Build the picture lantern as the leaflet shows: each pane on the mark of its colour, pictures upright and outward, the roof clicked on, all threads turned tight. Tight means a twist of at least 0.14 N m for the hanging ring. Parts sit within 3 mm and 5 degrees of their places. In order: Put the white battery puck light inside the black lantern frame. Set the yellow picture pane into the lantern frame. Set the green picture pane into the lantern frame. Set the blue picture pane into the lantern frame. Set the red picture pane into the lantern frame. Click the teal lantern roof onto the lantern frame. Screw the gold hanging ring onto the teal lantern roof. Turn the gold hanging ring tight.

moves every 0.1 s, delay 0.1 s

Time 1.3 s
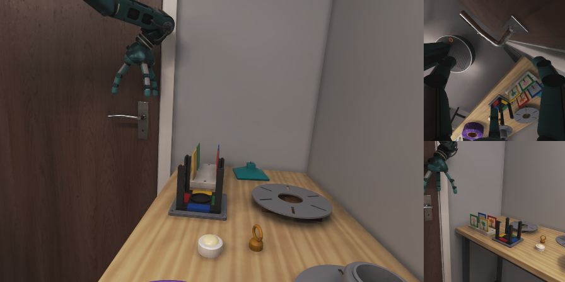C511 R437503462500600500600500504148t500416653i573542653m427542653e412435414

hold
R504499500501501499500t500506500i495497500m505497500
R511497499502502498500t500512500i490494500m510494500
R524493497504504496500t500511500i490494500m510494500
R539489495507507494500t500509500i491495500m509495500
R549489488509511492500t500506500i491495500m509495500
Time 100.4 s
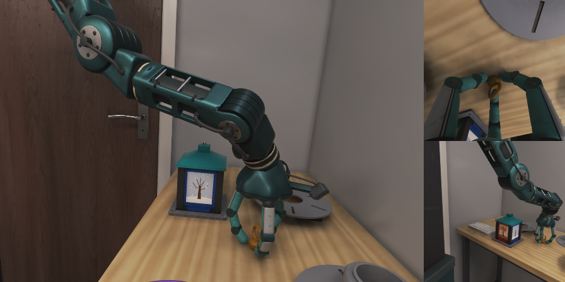C511 R524566349500600500416500446030t500477653i520511653m480512653e452484362

Rt500505500i495497500m505497500
Rt500505500i495497500m505497500
Rt500501499i498499499m502499499
Rt500506497i492495496m508496496
Rt500511494i486492492m514492492
Rt500514494i483490490m517490491
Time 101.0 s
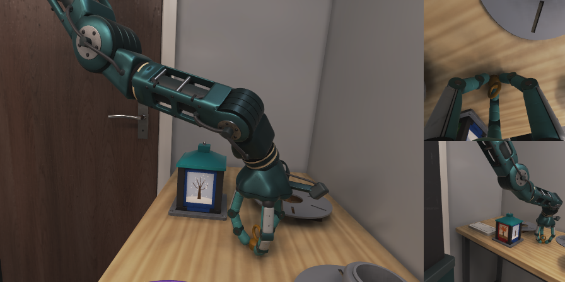C511 R524566349500600499416500446021t500481652i516509653m484509652e452485362

Rt500513494m516491491
R499501501
R499495500
R499486500
R500469501500498500500
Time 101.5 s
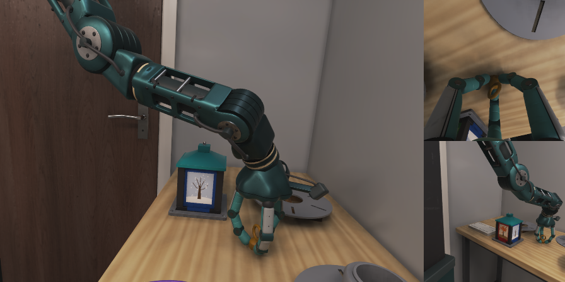C511 R524566349500600500416500446020t500482652i515509652m484509652e451485362

R499455502500495500500
R497444504500492500500
R494440506500490500500
R492439511500489501500
R488441516500487501500
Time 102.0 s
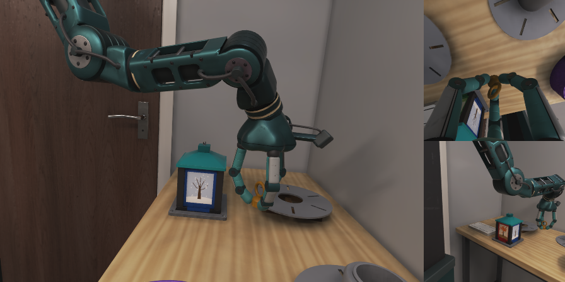C511 R523543351501600499422501438020t500482652i515509652m484509652e447488364

R482446524501486501500
R476454532501486501500
R470470541500486501500
R465484548500486501500
R462495551501487501500
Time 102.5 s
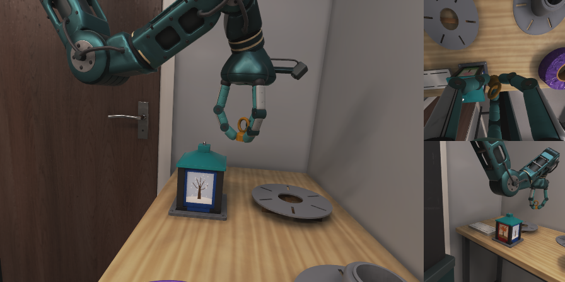C511 R514517365501600499438500421020t500482652i515509652m484509652e445490368

R464500550501489501500
R469505542500492501500
R477508532500495501500
R487510517
R495509507
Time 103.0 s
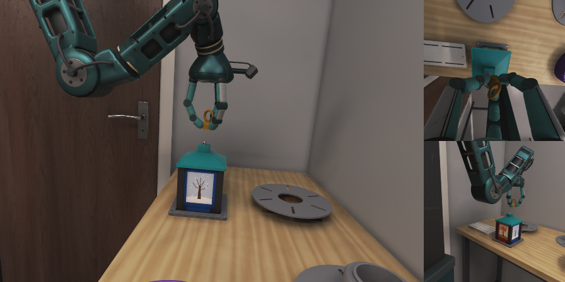C511 R497518389501600499453500412020t500482652i515509652m484509652e432497378

R500507501
R501505500
R500503499
hold
R500500500
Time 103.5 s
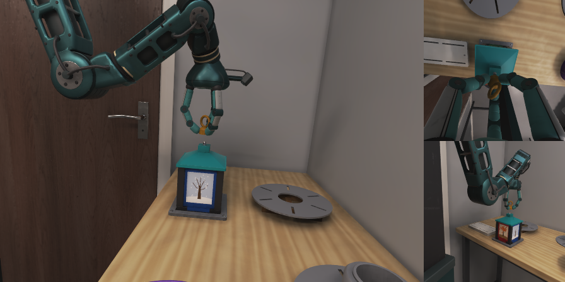C511 R496521390500600500453500412020t500482652i515509652m484509652e431497378

hold
hold
R500502500
R501504500
R501505500
R501505500
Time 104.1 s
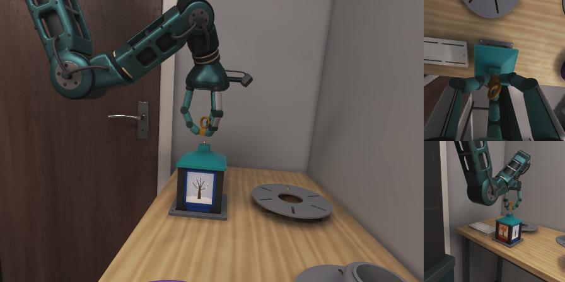C511 R497522390500600500453500412020t500482652i515509652m484509652e431497378

R501506499
R501506499
R501506500
R501506500
R501506500
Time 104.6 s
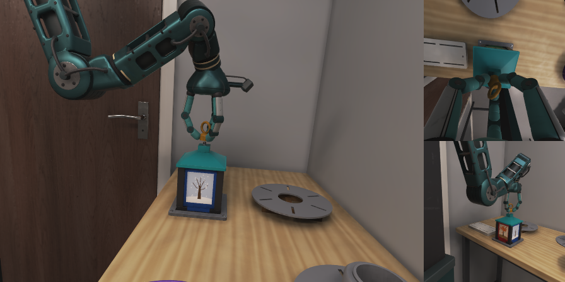C511 R497525390500600500453500412020t500482652i515509652m484509652e430498378

R500505500
R500503500
hold
R501500500
hold
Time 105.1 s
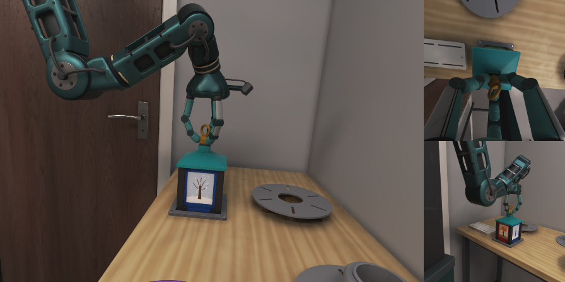C511 R497526390501600500453500412020t500482652i515509652m484509652e430498378

hold
hold
hold
hold
R500501500500512500500i486490492m514491492
R500501500500525500500t500510495i487492493m513492493
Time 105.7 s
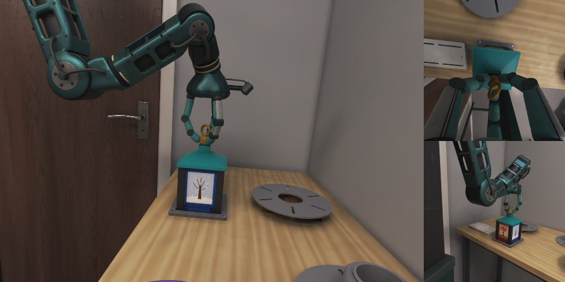C511 R497526390500600500452500412020t500482652i515509652m484509652e430498378

R500501500500535500500t500509496i489492494m511493494
R500501500500540500500t500507497i492494496m508495496
R500500500500538500500t500502499i497498499m503498499
R500500500500529500500t500499500i501500500m499500500
R500501500500503500500t500499500
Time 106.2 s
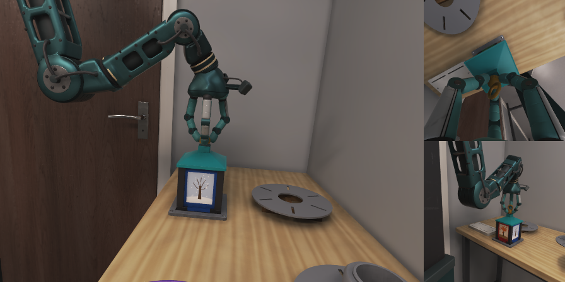C511 R497526390500600500408500460022t500480652i516509653m483510652e423500381

R500502500500476500500t500499500i501501500m499501500
R500503500500455500500t500498500i502501500m498501500
R500502501500447500500t500502499i497498499m503498499
R501501501501450500500t500509497i488493495m511493495
R501501501501462500500t500515494i481489490m518489490
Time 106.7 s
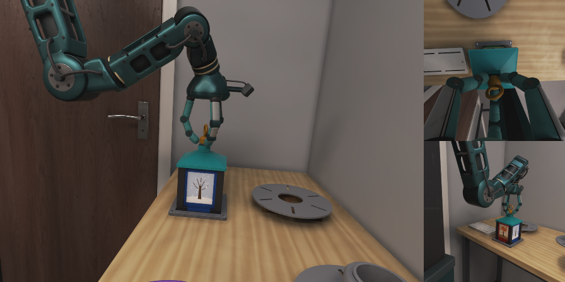C511 R497527390500600500448500415023t500480652i517510652m483510652e427498379

R500500500500492500500
R500500500500523500500t500511495i485492492m514492492
R500500501500545500500i485491491m515492492
R500500500500554500500t500509496i488493494m511494494
R500500500500551500500t500503499i496498498m504498498
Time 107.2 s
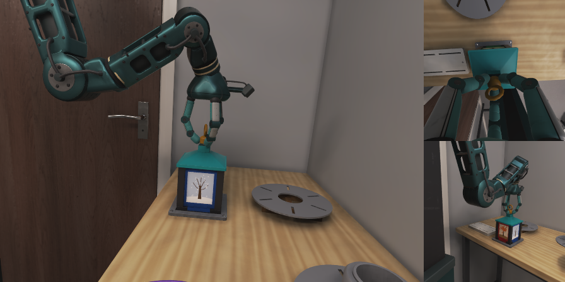C511 R497527390499600500431500427020t500481652i516509652m484509651e427498379

R500500500500539499500t500499500i501500500m499500500
R500500501500509499500t500499500
R500500500500478500500t500498500i501501500m499501500
R500501500500455501500t500498500i501501500m498501500
R501501500500446500500t500499500i499500500m499501501
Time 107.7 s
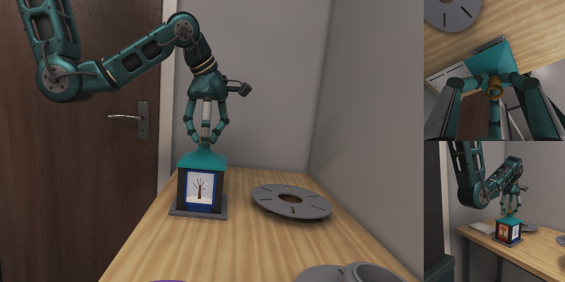C511 R497528390499600500425500434025t500478652i518511653m482510652e425499380

R501500500500449500500t500506498i492495496m507496497
R501499500500460500500t500513495i484491492m515491493
R500499500501491500500t500516493i479488488m519489489
R500500501501523500500t500513494i482489490m516491491
R499500500500545500500t500509496i488493494m512493494
